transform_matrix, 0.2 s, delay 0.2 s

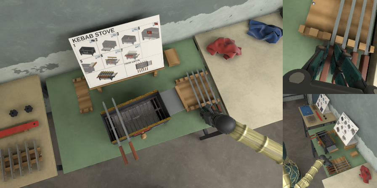R 616 -532 41, 45 -7 -89, -14 -99 0, 15. Base. Camera 540 -104 1221, 26 -13 -96, -43 -90 0
matrix: 0.882 -0.144 0.450 0.616 -0.127 -0.990 -0.068 -0.532 0.455 0.003 -0.891 0.041; gripper: 0.015
base: 0.000 0.000 0.000

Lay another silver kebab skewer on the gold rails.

matrix: 0.883 -0.135 0.449 0.614 -0.120 -0.991 -0.063 -0.518 0.453 0.002 -0.891 0.106; gripper: 0.000
